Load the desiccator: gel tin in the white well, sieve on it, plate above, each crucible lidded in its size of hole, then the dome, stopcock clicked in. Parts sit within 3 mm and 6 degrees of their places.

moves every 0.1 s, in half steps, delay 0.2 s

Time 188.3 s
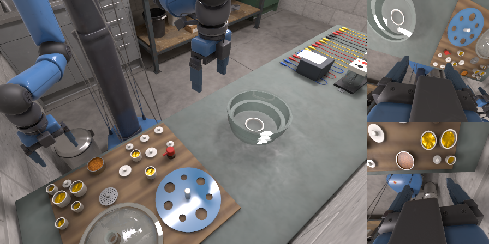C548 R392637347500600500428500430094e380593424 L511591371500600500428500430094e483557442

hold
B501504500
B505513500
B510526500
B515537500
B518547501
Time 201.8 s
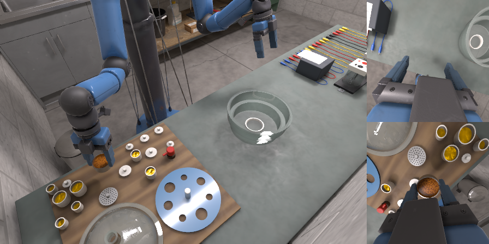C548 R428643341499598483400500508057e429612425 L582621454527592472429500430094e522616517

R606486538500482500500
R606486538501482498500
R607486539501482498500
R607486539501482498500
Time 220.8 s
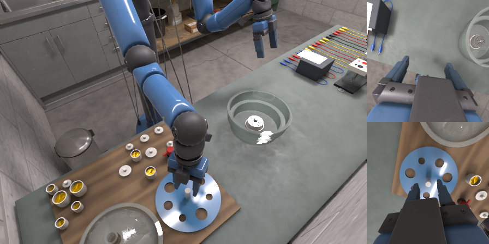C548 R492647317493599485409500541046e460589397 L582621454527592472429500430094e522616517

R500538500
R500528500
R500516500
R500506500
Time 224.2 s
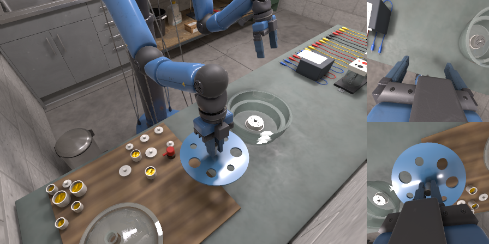C548 R515630339508599486415500447018e465596409 L582622454527592472429500430094e522616517

R528494531501464498500
R528494531500464500500
R528494531500464500500
R528494531500464500500
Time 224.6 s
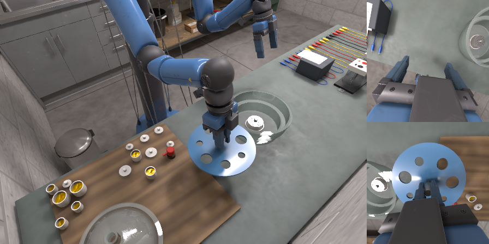C548 R521629345512599489433500426018e467597411 L582622454527592472429500430094e522616517

R526494530498464499500
R526496530498464499500
R526496530500466500500
R526496530502466501500
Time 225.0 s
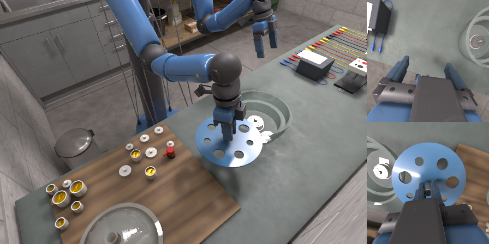C548 R527628352515599492456500410018e469597413 L582622454527592472429500430094e522616517

R528496531500464500500
R528496531500464500500
R526496530500464500500
R526496530501464498500
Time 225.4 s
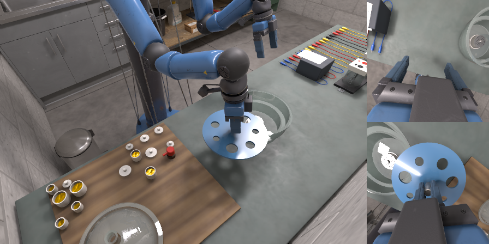C548 R533629358516599497482500402018e471596415 L582622454527592472429500430094e522616517

R526496530501464498500
R526494530500464500500
R526494530498464499500
R525496532498464499500
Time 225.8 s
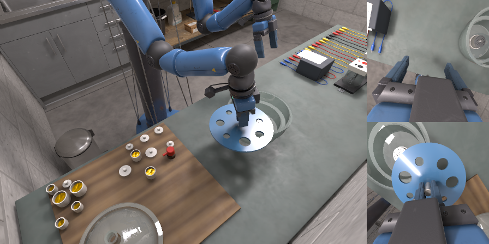C548 R539629365517599502510501401018e474595416 L582622454527592472429500430094e522616517

R525496532500466500500
R526496530500466500500
R526496530500464500500
R524496531500464500500
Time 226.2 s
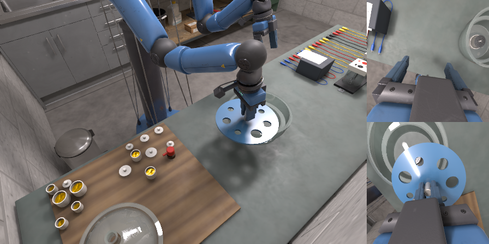C548 R545628371516599506537500407018e478594417 L582622454527592472429500430094e522616517

R524496531500464500500
R525496529500464500500
R526496530500464500500
R526498530500464500500
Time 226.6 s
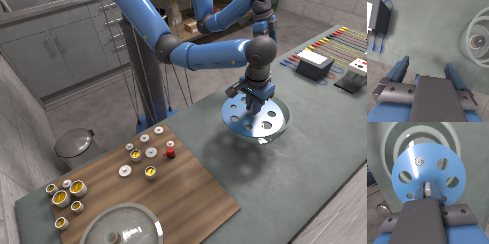C548 R551628378513599510561500421018e482592418 L582622454527592472429500430094e522616517

R525500529500466500500
R523502528501468498500
R521504524501470498500
R516504519498476499500
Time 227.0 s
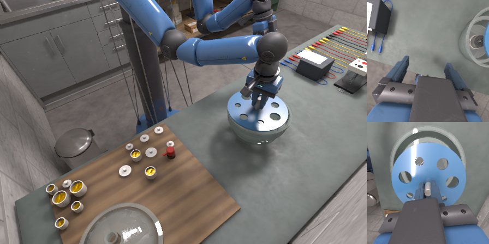C548 R557629384510599514580500441018e486588420 L582622454527592472429500430094e522616517

R511506513498484499500
R505508508500490500500
R502504504
hold
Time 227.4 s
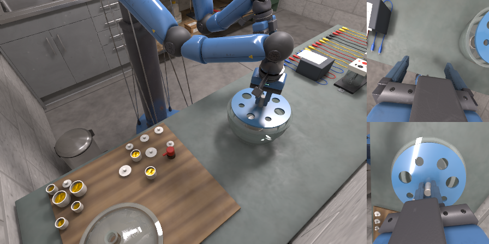C548 R561631388508599515590500456018e489587421 L582622454527592472429500430094e522616517

hold
hold
hold
R499508502
R499522502
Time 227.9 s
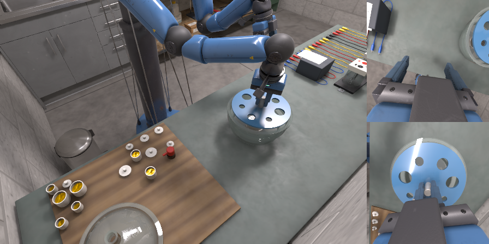C548 R561632389507599515591500458018e489586421 L582622454527592472429500430094e522616517

R497530501
R497530501
R497530501
R500528500
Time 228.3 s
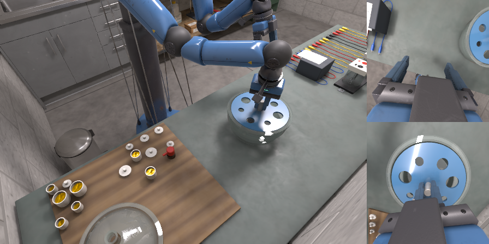C548 R561637389507599515591500458018e489587421 L582622454527592472429500430094e522616517

R500524500
R499520502
R499514502
R499508502
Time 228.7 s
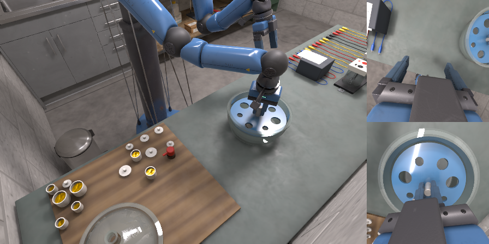C548 R561644389507599515591500458018e489587421 L582622454527592472429500430094e522616517

R500500500
hold
hold
R500500500500500500514
hold
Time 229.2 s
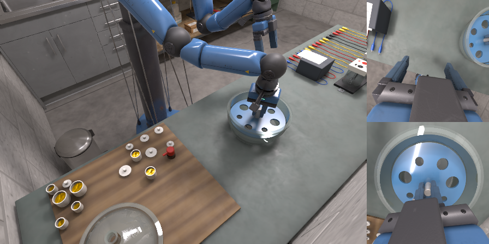C548 R561646389507599515591500458018e489588422 L582622454527592472429500430094e522616517

hold
hold
hold
hold
R499490502
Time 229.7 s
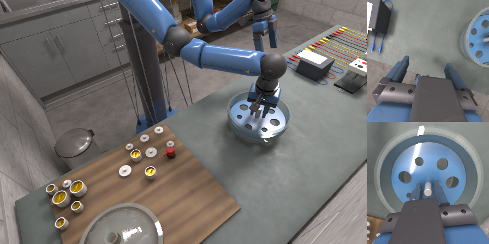C548 R561646389507599515591500458032e489587422 L582622454527592472429500430094e522616517

R499470502
R497444498499500497500
R494420494496502491500
R477414488494506487500
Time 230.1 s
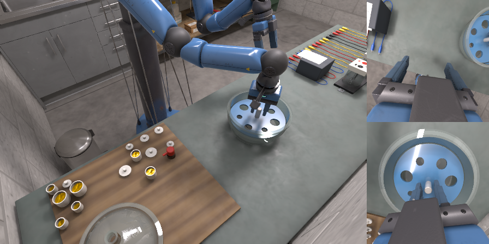C548 R561642389507599515591500458032e489588422 L582622454527592472429500430094e522616517

R448424478494512487500
R426442467494516487500
R412464461491520488500
R406480458491520488520
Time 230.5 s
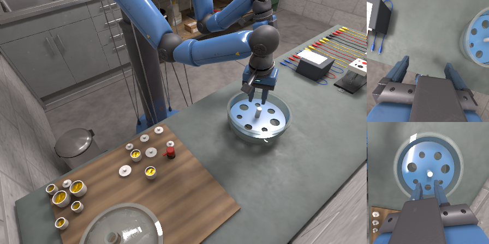C548 R554624385518598509587489453032e483593422 L582622454527592472428500430094e522616517

R405490457493520489500
R403498456493522489500
R402504457494524491500
R401508459495522497500
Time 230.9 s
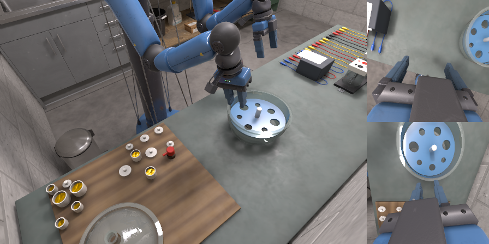C548 R533620376528596499577477441033e468603423 L582621454527592472428500430094e522616517

R401510459498522499500
R402512457498522499500
R402514457499522502500
R403516460501522503500
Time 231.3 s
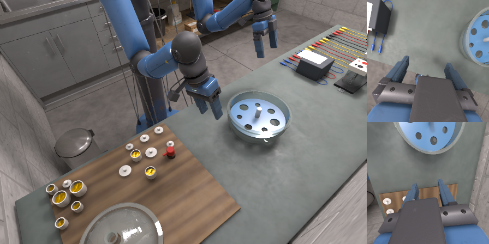C548 R511622367531595491565472429052e455609426 L582621454527592472428500430094e522616517

R402518462501522503500
R400520461501522503500
R400520461502522504500
R403518460504520505500
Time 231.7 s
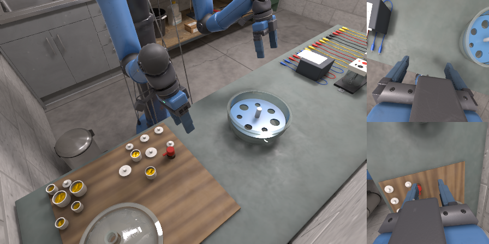C548 R490625358528595487553473419052e446612427 L582621454527592472428500430094e522616517

R403518460504520505500
R402518462504522505500
R402520462507522504500
R402518462509522505500
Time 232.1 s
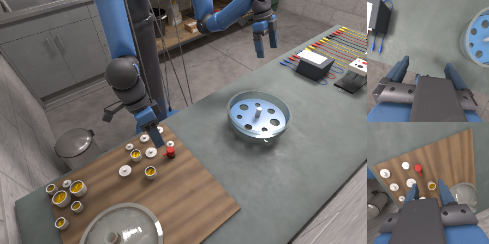C548 R468630349523596486540477411052e439612426 L582621454527592472428500430094e522616517

R402518464510522503500
R402518464510522503500
R403518463510522503500
R402518462511522502500
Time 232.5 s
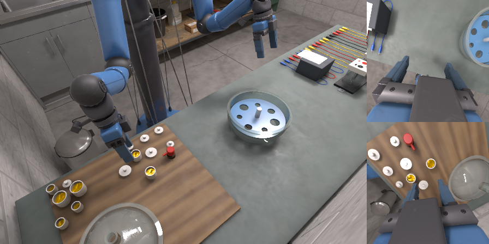C548 R446634341519598489525484404052e433611421 L582621454527592472428500430094e522616517

R401518463511522502500
R404518465511520502500
R407520465509520501500
R416522468507518500500
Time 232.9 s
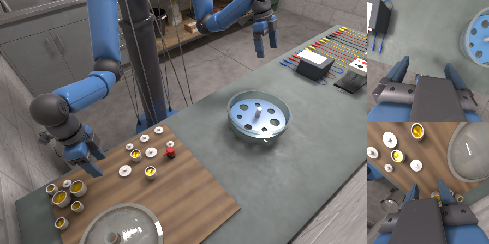C548 R425638333517598494509493401052e426606412 L582621454527592472428500430094e522616517

R431522475507516500500
R452520483507512500500
R474518489
R489514496499502502500
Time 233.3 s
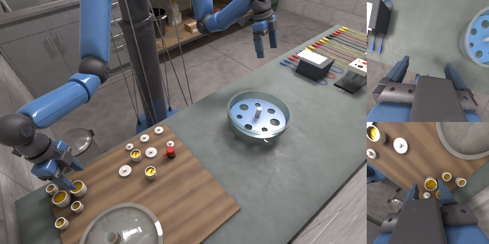C548 R408643326517598499496500400052e418600404 L582621454527592472428500430094e522616517

hold
R500500500
hold
hold
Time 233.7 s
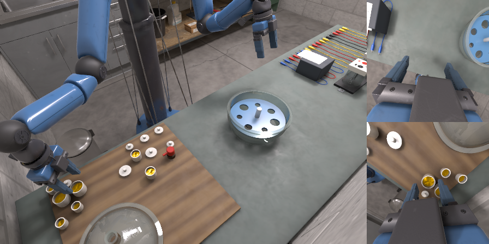C548 R405646325517599499494500400052e416599402 L582621454527592472429500430094e522616517

hold
R500516500
R500532500
R501540503
R499538502
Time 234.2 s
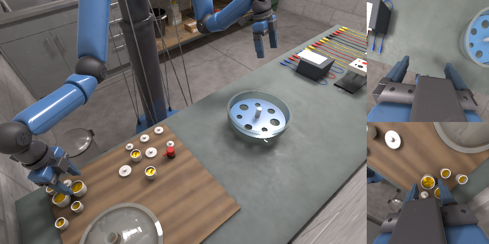C548 R405648325517599499494500400052e416599402 L582621454527592472429500430094e522616517

R500530500
R500518500
R500508500
hold
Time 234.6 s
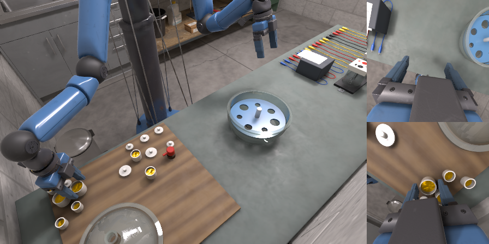C548 R405656325517599499494500400052e416599403 L582621454527592472429500430094e522616517

hold
R500498500500500500483
hold
hold
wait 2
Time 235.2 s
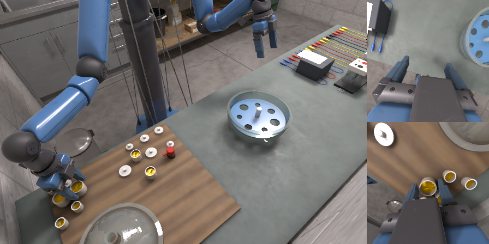C548 R405656325517599499494500400052e416599403 L582621454527592472429500430094e522616517

hold
hold
hold
R500478500
R502454501
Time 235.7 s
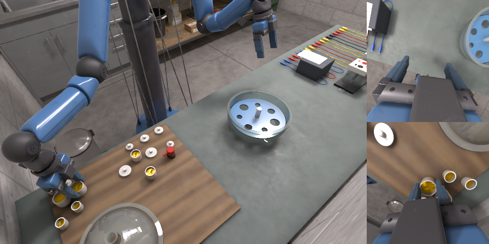C548 R405656325517599499494500400041e416599403 L582621454527592472429500430094e522616517

R514432508500502500500
R529422518500504500500
R557436530498508499500
R580458541497510498500
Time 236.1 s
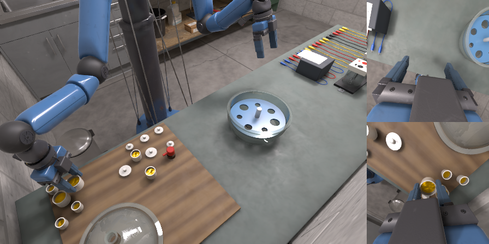C548 R407645326516599498493500400041e417599403 L582621454527592472429500430094e522616517

R593476547494512499500
R597484549491512499500
R598490550492512498500
R597490549493512496500
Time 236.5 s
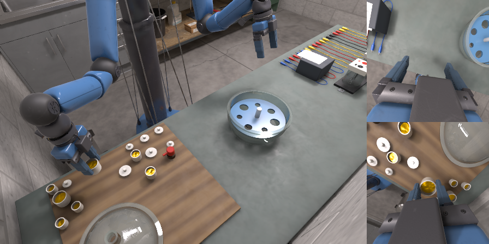C548 R425637335516598493485495401041e424606412 L582621454527592472429500430094e522616517

R597490549494512494500
R597490549496512495500
R598490550499512495500
R598490550501512494500
